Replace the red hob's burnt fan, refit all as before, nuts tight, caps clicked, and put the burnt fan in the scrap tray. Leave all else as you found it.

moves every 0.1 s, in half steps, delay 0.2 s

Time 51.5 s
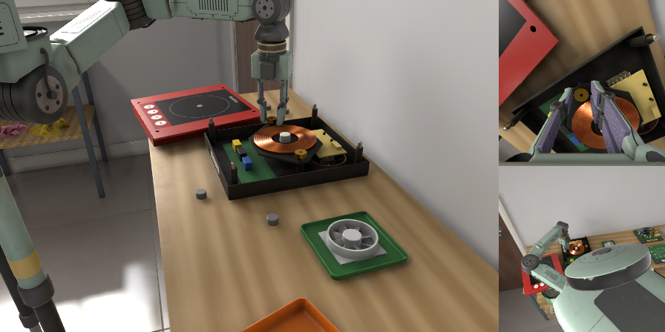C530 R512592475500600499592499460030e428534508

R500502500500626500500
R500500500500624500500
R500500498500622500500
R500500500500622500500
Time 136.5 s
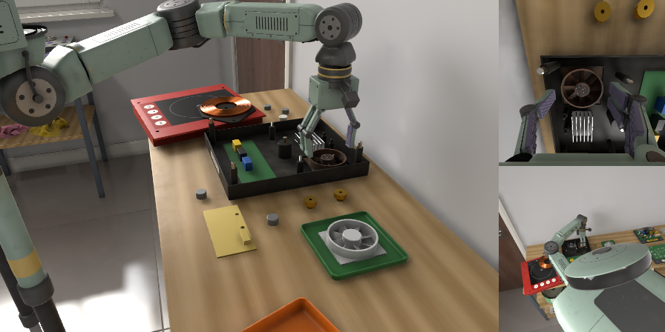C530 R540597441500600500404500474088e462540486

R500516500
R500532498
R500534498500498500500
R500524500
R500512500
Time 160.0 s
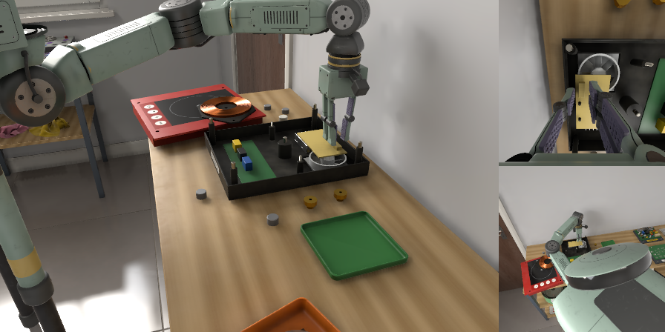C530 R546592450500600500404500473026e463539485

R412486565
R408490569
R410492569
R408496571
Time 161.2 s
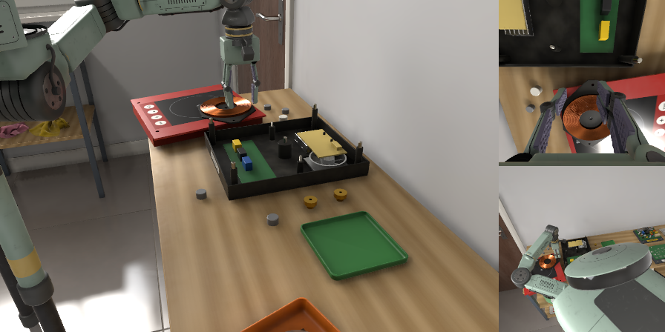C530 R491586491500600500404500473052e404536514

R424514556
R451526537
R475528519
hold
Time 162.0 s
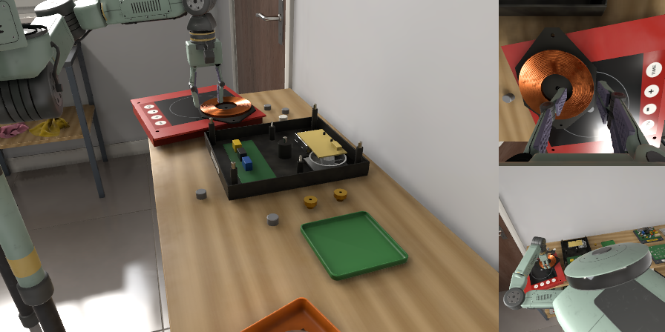C530 R470592507500600500404500473052e381541515

hold
R498512498
R498522498
R498522500
R500516500
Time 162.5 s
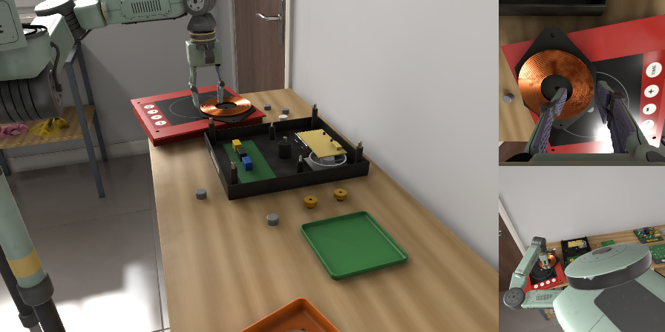C530 R470593506500600500404500473052e381541515

hold
hold
hold
R500500500500502500476
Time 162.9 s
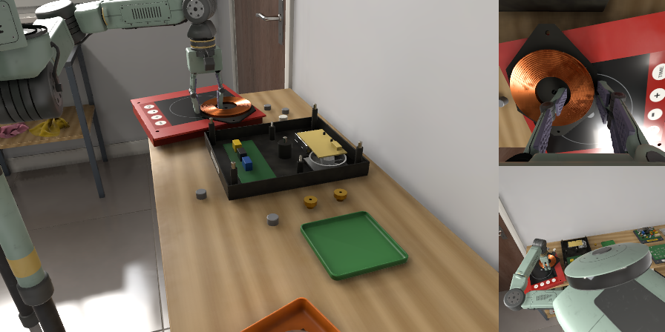C530 R470596506500600500404500473052e381543515

Re498510502
R500500500500500500500
hold
hold
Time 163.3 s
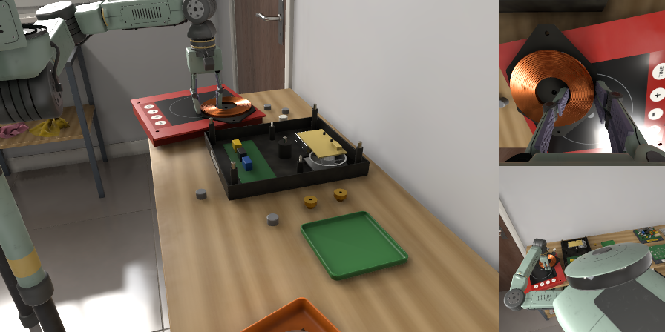C530 R470596506500600500403500474042e381544515

hold
hold
hold
hold
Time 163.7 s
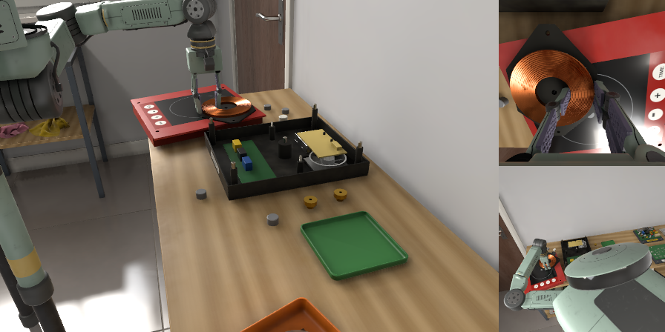C530 R470596506500600500404500474040e381544515

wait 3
R502490496
R504472492
R517460474
R534460445
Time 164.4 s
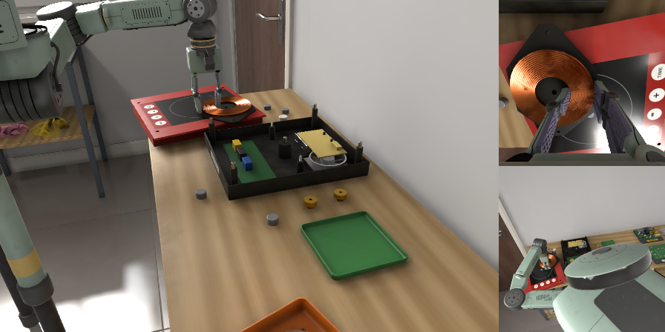C530 R470595506499600500404499474040e381544515

R548468423
R555474414
R555482414
R555486414
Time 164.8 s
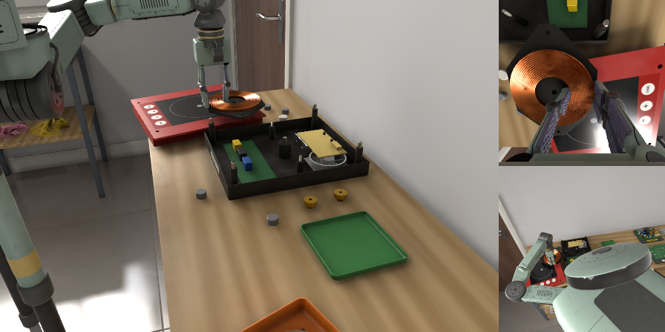C530 R478588494499600500404499474040e389539515

R555492412
R555496412
R555498412
R555498414
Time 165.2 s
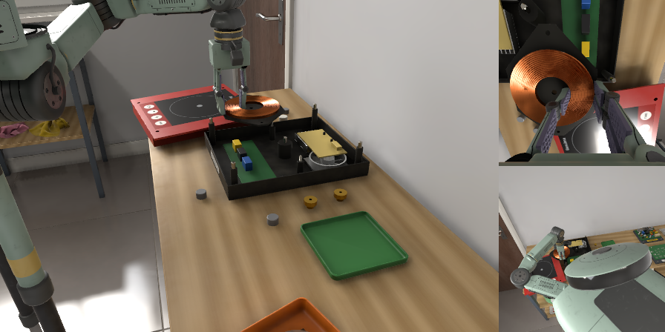C530 R489586476499600500404499474040e406534514

R555498412
R553500416
R544508429
R529518453
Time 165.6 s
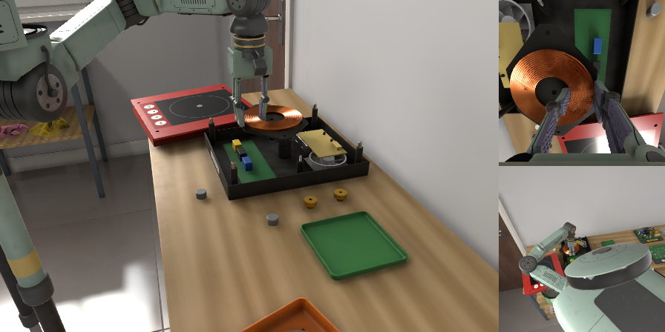C530 R501586458499600500404499474040e424531509

R515520476
R504512492
hold
hold
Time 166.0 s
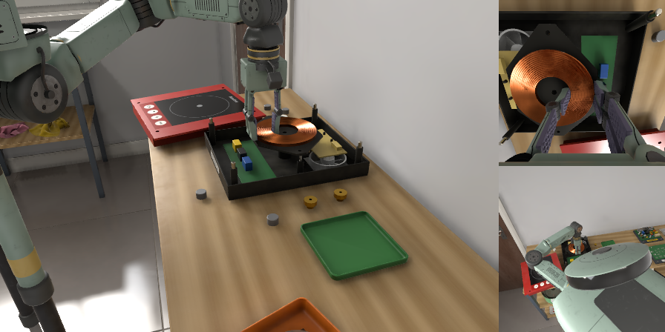C530 R506589449499600500404499474040e435532504

hold
R500498500500500498500
hold
hold
R502498500500498498500
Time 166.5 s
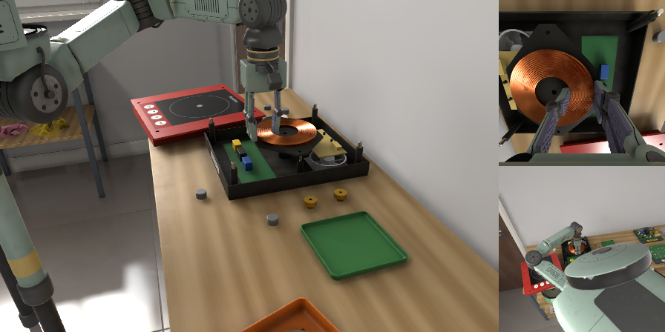C530 R506589449500600500404500474040e435532504

hold
R502502500
R502506500
R500510500
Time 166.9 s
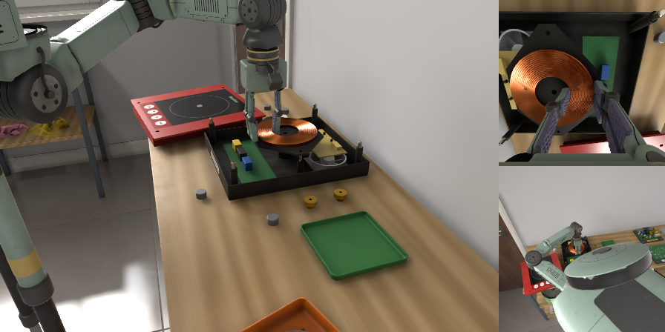C530 R507590449500600500404500473040e435532504

R500510500
R500510500
R500512500500500500500
R500498500500500500500
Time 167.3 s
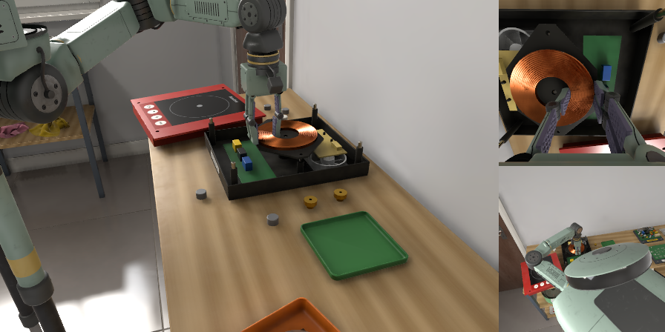C530 R507591449501600500404501472040e435533505

hold
hold
hold
hold
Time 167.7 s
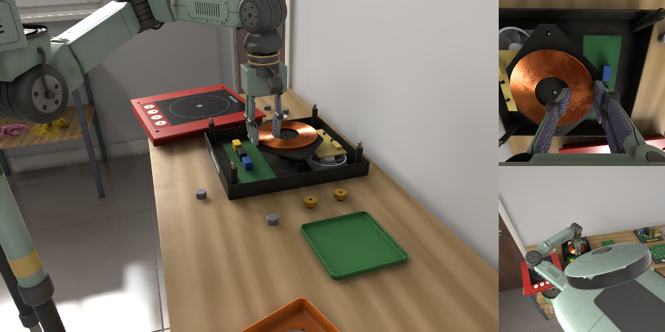C530 R507592449500600500404500472040e435533505

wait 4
R500502498
R500506498
R500508498
R500508500
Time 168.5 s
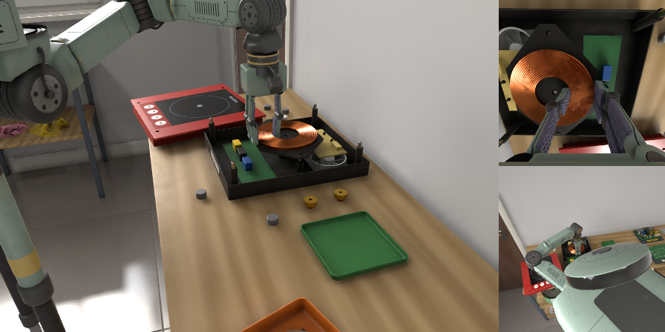C530 R507592449501600500404501472040e435533505

R500508500
R500508498
R500506498500500500500
hold
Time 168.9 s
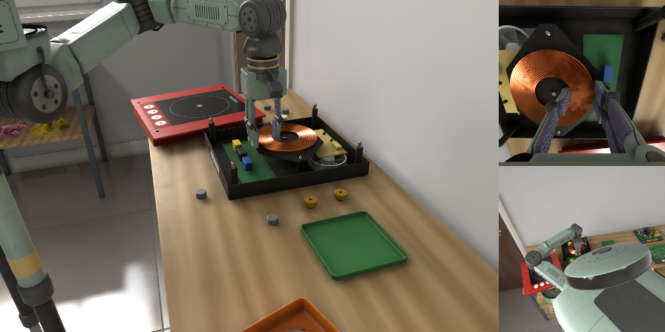C530 R507594449501600500404501472040e435534505

hold
R500498500
hold
R500498500500500498500
hold
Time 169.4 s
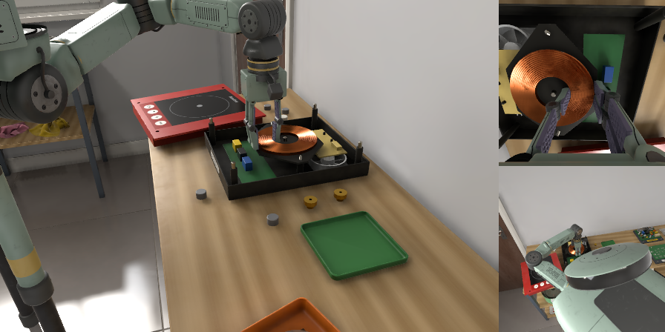C530 R507594449501600500404501472040e436534505

R500500500500500500510
R500500500500500500509
hold
R500500500
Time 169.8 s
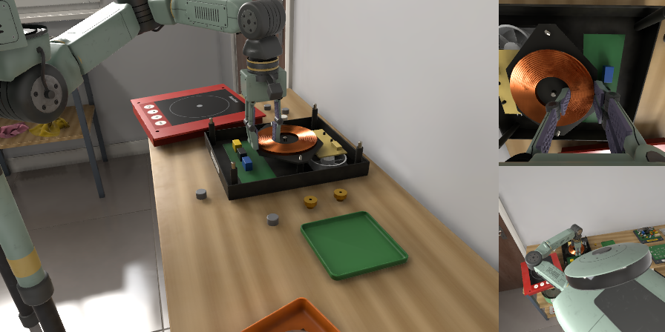C530 R507594449501600500404501472040e435534505

R500494500500500500503
R500474500500500502500
R504462514
R513468550
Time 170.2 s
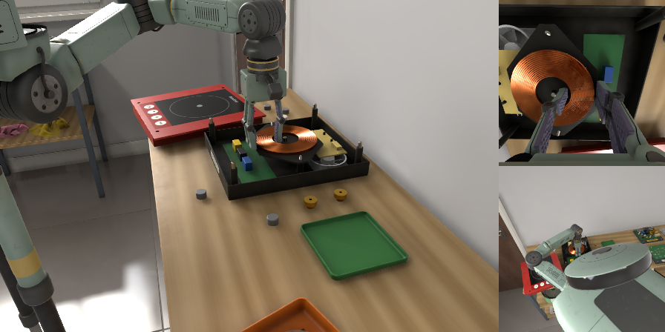C530 R507594449501600500404501472049e435534505

R521486587500500500483
R527496603
R527500605
R529502605
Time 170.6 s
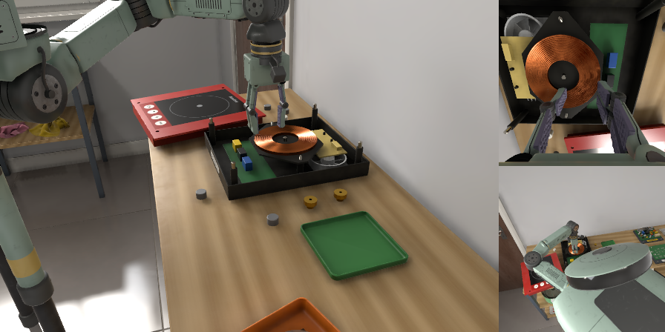C530 R509588458500600500404500472052e432532506

R527506607
R527514607
R527520603
R527528599
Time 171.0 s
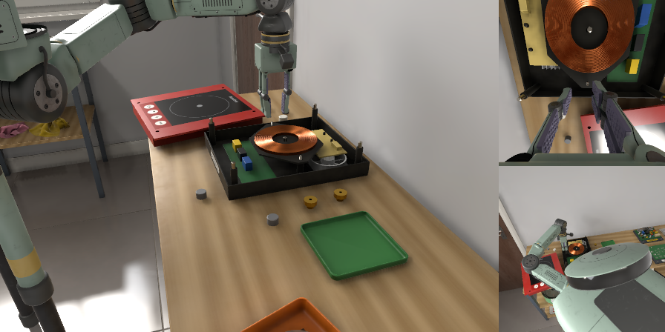C530 R515588480500600500404500472035e429535508

R525534587
R516542557
R507538524
R502524506
